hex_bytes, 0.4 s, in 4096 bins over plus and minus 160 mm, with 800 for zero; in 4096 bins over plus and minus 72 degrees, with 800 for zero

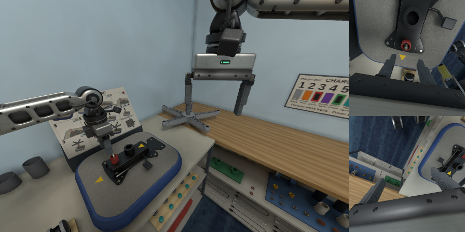R 94 116 260, 0 100 0, -100 0 3, 110. L -270 322 353, -1 100 -1, 75 0 -66, 51. Base. Head 2 27. Camera 548, 0 46 89, 100 0 0

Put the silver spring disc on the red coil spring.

8008008008008008000003849C89757E17CB51E896800800800800800
